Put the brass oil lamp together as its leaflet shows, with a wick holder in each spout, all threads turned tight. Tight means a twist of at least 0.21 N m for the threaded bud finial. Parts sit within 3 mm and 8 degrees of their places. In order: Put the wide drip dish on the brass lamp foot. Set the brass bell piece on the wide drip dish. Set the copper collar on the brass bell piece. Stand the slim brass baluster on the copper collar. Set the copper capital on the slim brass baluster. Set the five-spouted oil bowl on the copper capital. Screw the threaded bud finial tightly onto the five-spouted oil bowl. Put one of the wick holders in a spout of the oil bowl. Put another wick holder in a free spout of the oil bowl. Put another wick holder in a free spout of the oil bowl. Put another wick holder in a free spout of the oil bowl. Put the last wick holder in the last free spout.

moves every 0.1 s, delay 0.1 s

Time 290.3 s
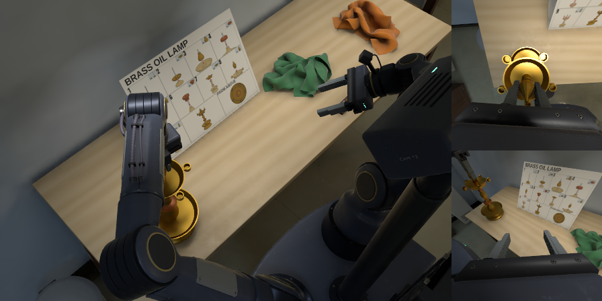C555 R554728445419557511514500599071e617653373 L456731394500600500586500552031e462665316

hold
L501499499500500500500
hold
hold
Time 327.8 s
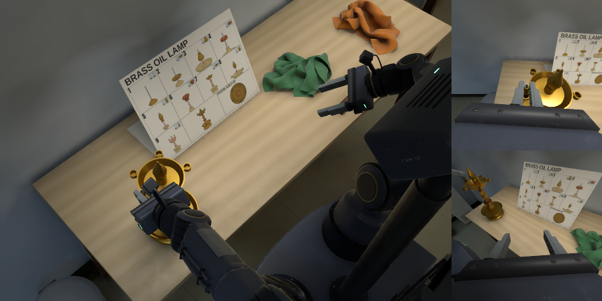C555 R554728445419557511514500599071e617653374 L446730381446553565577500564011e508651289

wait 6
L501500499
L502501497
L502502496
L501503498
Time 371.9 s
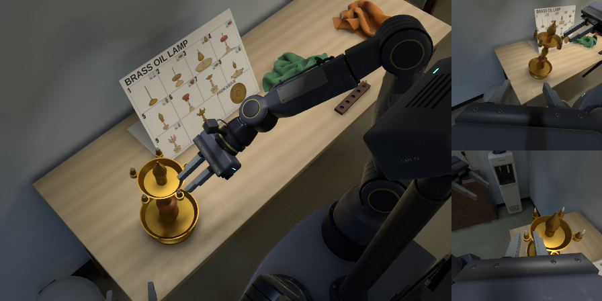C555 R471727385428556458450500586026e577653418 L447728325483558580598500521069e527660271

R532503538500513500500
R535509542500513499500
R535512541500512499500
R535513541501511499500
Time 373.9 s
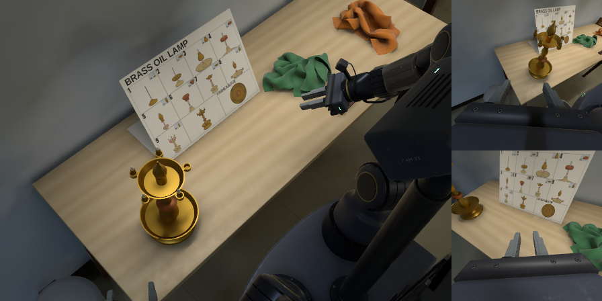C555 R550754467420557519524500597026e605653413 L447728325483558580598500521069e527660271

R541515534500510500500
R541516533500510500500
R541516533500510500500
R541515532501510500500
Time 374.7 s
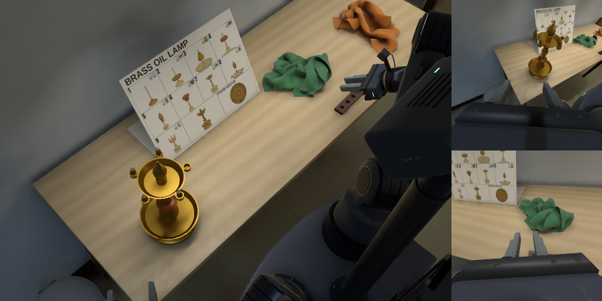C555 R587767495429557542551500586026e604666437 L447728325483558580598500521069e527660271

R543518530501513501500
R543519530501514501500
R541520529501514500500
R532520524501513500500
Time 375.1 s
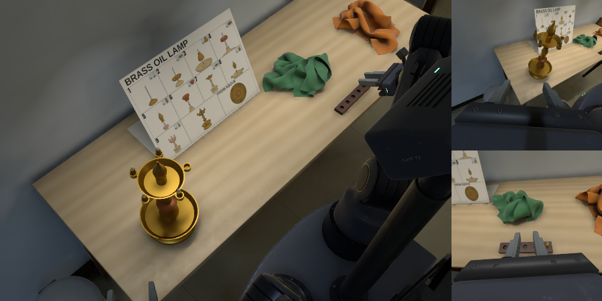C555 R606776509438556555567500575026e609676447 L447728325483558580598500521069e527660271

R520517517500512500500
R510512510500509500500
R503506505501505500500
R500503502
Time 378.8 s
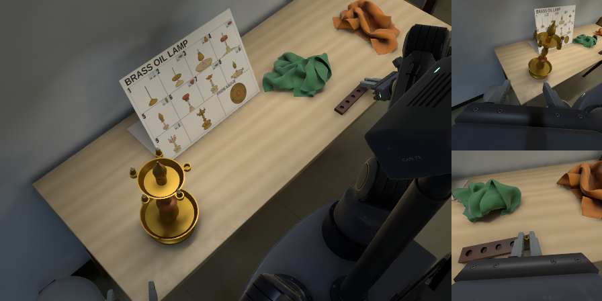C555 R610792519448556565578500563011e612691456 L447728325483558580598500521069e527660271

R484476488500493500500
R471474480500488500500
R462474473500485500500
R458475468500484500500
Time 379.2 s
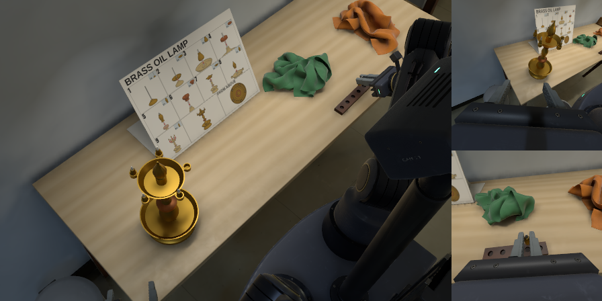C555 R602782513441556558570500572011e609683452 L447728325483558580598500521069e527660271

R457477466500485500500
R456479466500486500500
R455480466500487501500
R456480465499488501500
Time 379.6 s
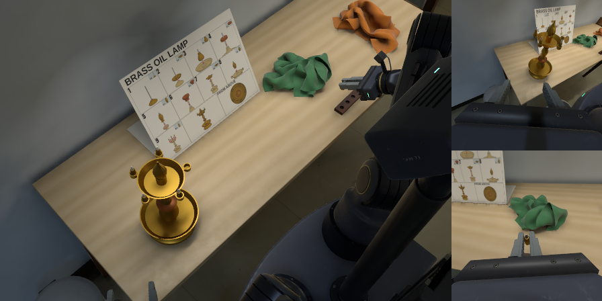C555 R583772499430556545553499585011e605672443 L447728325483558580598500521069e527660271

R457481465499488500500
R457481465500488500500
R457482465500489500500
R458482465500489500500
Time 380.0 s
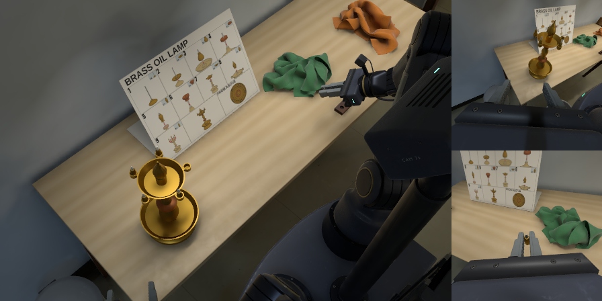C555 R564764484423556532538500593011e602662433 L447728325483558580598500521069e527660271

R458482465500489500500
R458482464500490500500
R458482464500490500500
R458482464500490500500
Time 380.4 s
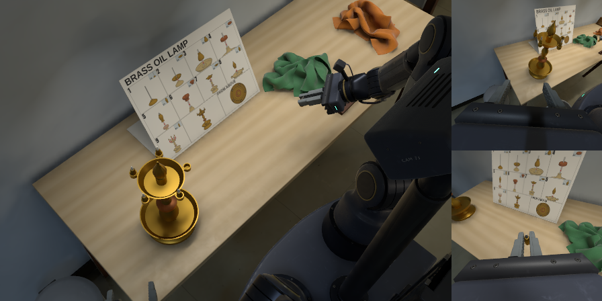C555 R545757468419556520523499597011e602656422 L447728325483558580598500521069e527660271

R458482463499490501500
R459482463499491501500
R459483465500491500500
R459483465500491500500
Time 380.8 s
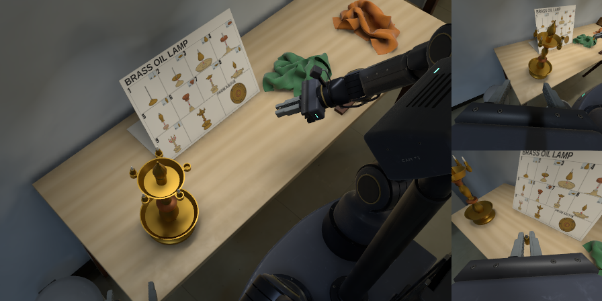C555 R529750455417556509511500599011e603653414 L447728325483558580598500521069e527660271

R458482463500491500500
R460483464500491501500
R460483464500491501500
R459483464500491500500
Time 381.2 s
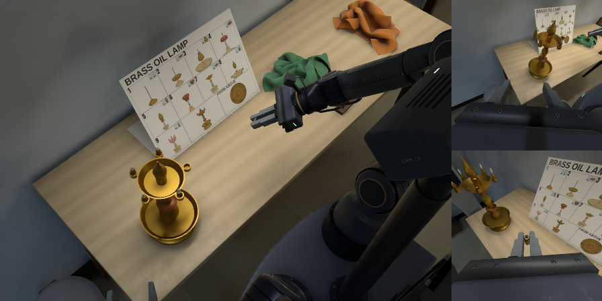C555 R509742437417556496495500600011e603652411 L447728325483558580598500521069e527660271

R460484464500491500500
R460484464500490501500
R459484463500490501500
R459484463500490500500
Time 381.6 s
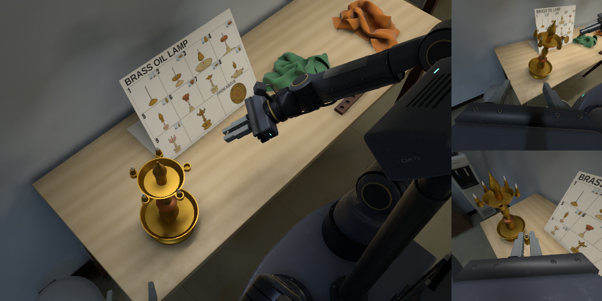C555 R491735421418556485481500598011e598652414 L447728325483558580598500521069e527660271

R461485463500490500500
R461487463499489500500
R468491469499489501500
R475496476500489501500
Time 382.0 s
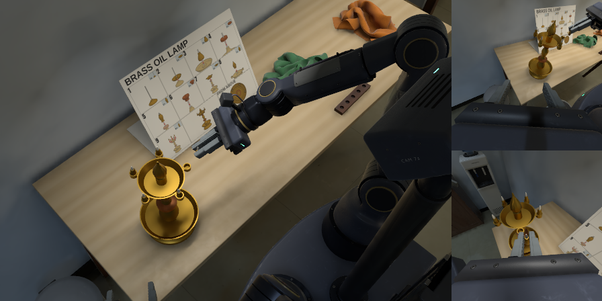C555 R474730406422556472466500594011e586653418 L447728325483558580598500521069e527660271

R488499487500492501500
R496501495500496500500
R500500499
hold
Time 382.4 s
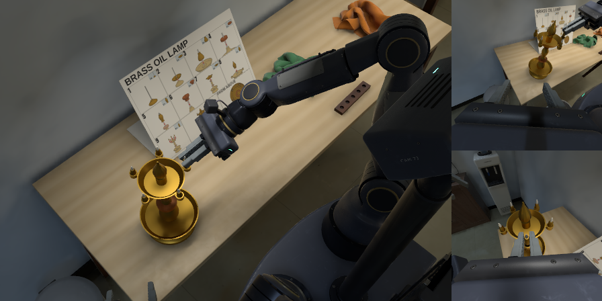C555 R468730400425556465457500590011e578654419 L447728325483558580598500521069e527660271

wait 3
R502500500
R503500501
hold
hold
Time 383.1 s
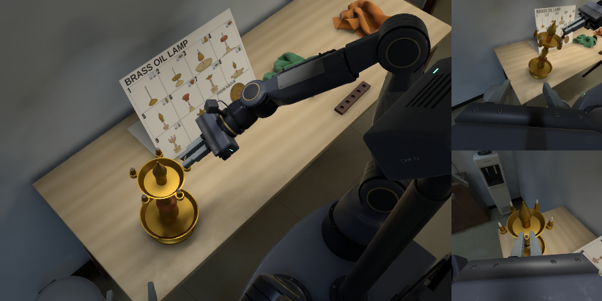C555 R469730401425556465457500590011e578654419 L447728325483558580598500521069e527660271

R501500500
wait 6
R501500500
R501503500
R501505500
R501505500
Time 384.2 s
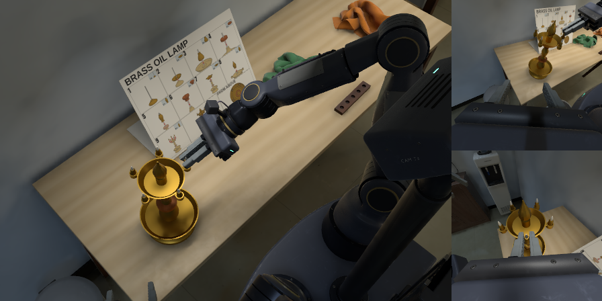C555 R469731401425556465457500590011e578654420 L447728325483558580598500521069e527660271

R501504500
R501504500
R501504500
hold
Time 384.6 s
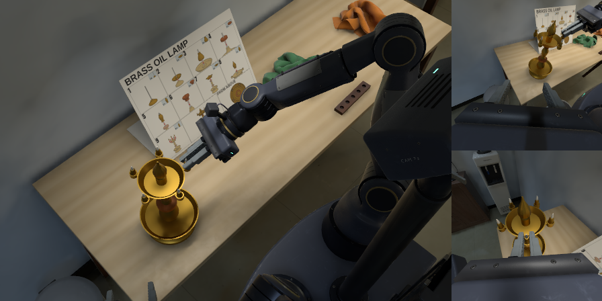C555 R469733401425556465457500590011e577655421 L447728325483558580598500521069e527660271

hold
R501500500500500500515
hold
hold
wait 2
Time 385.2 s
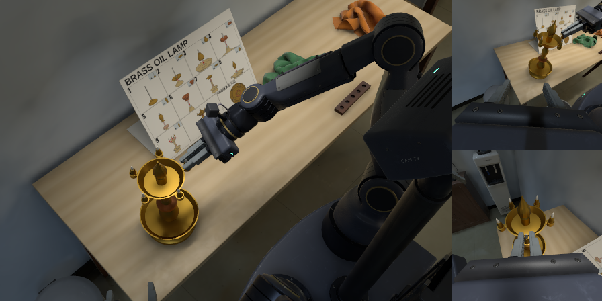C555 R469733401425556465457500590011e576655422 L447728325483558580598500521069e527660271

hold
hold
R506493502
R512485505
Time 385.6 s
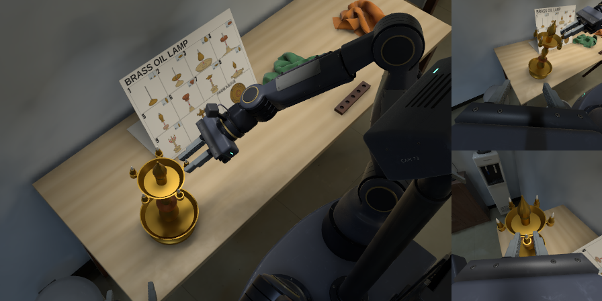C555 R469733401425556465457500590026e576655422 L447728325483558580598500521069e527660271

R518480507500500500503
R521479509500500500522
R527480513
R534482518500499500540
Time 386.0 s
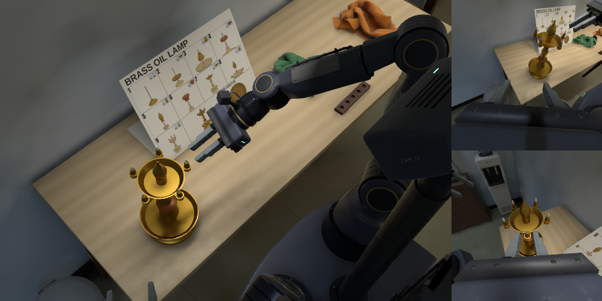C555 R477725404425556465457500590026e585652417 L447728325483558580598500521069e527660271

R538484518
R539485518500500500540
R532488514500500500540
R525490510500500500536
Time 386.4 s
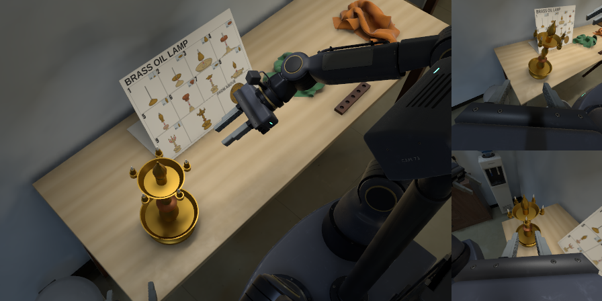C555 R492718412425555465457500590041e601651410 L447728325483558580598500521069e527660271

R515494507
R509496505
hold
hold
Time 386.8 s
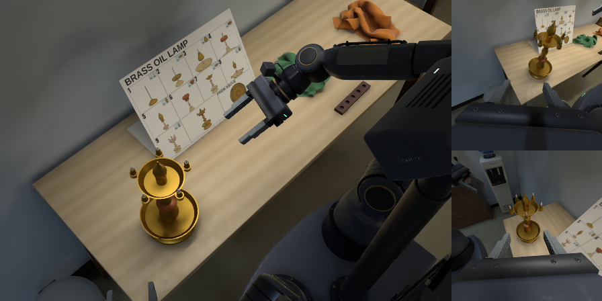C555 R498716414425555464457500590070e608652406 L447728325483558580598500521069e527660271

hold
hold
hold
hold
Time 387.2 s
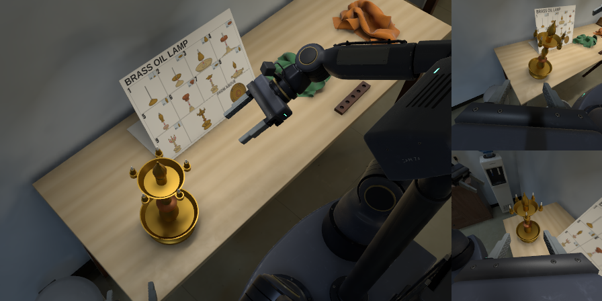C555 R498716414425556464457500590070e608652406 L447728325483558580598500521069e527660271

hold
hold
hold
hold
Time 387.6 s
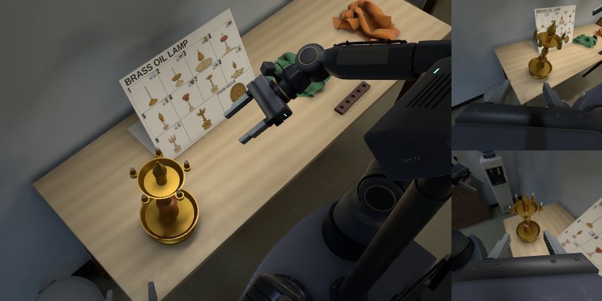C555 R498716414425556464457500590070e608652406 L447728325483558580598500521069e527660271

done
